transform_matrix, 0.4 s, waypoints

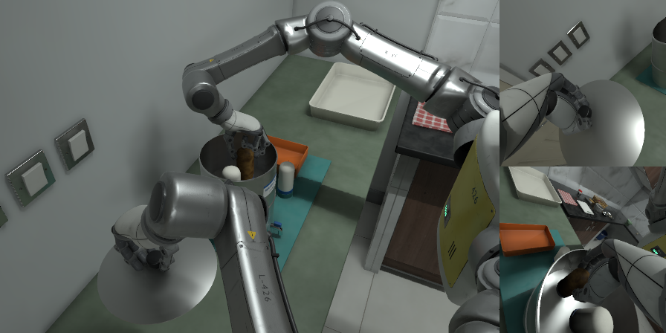R 618 -179 1105, 1 1 -100, -87 -49 -1, 41, tips 14 22 134, 26 80 135, 7 80 135, -11 46 61. L 637 272 1220, 0 0 -100, -96 30 0, 22, tips 15 -30 134, 25 -69 135, 7 -68 136, -11 -63 131. Base. Camera 371 621 1775, 21 -73 -65, -96 -28 1
right matrix: 0.487 -0.873 0.007 0.618 -0.873 -0.487 0.009 -0.179 -0.004 -0.010 -1.000 1.105; gripper: 0.041; thumb: 0.014 0.022 0.134; index: 0.026 0.080 0.135; middle: 0.007 0.080 0.135; ring: -0.011 0.046 0.061
left matrix: -0.296 -0.955 0.000 0.637 -0.955 0.296 0.000 0.272 0.000 0.000 -1.000 1.220; gripper: 0.022; thumb: 0.015 -0.030 0.134; index: 0.025 -0.069 0.135; middle: 0.007 -0.068 0.136; ring: -0.011 -0.063 0.131
base: 0.000 0.000 0.000

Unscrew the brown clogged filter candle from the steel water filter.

right matrix: 0.493 -0.870 -0.001 0.617 -0.870 -0.493 -0.001 -0.180 0.000 0.001 -1.000 1.106; gripper: 0.043; thumb: 0.014 0.021 0.134; index: 0.026 0.081 0.135; middle: 0.007 0.081 0.135; ring: -0.011 0.046 0.062
left matrix: -0.296 -0.955 0.000 0.637 -0.955 0.296 0.002 0.271 -0.002 0.001 -1.000 1.220; gripper: 0.007; thumb: 0.015 -0.048 0.129; index: 0.023 -0.057 0.132; middle: 0.006 -0.061 0.133; ring: -0.011 -0.064 0.131
